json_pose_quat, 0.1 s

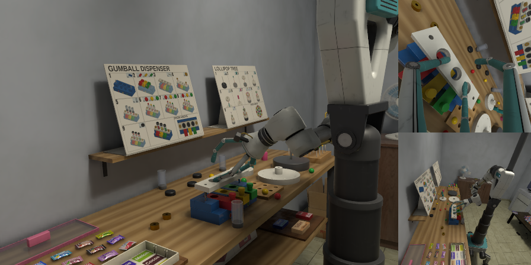R 427 30 933, 80 13 -59, 43 -81 41, 76, tips 0 -48 199, 32 18 198, -42 25 200. Base. Camera -308 808 1235, 72 -68 -16, -69 -72 -4
{"arm": {"position": [0.427, 0.030, 0.933], "rotation": [0.083, 0.839, 0.298, 0.447], "gripper": 0.076, "thumb": [0.000, -0.048, 0.199], "index": [0.032, 0.018, 0.198], "middle": [-0.042, 0.025, 0.200]}, "base": [0.000, 0.000, 0.000]}

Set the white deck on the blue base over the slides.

{"arm": {"position": [0.428, 0.030, 0.931], "rotation": [0.082, 0.852, 0.305, 0.417], "gripper": 0.060, "thumb": [0.000, -0.040, 0.199], "index": [0.031, 0.018, 0.198], "middle": [-0.033, 0.015, 0.199]}}
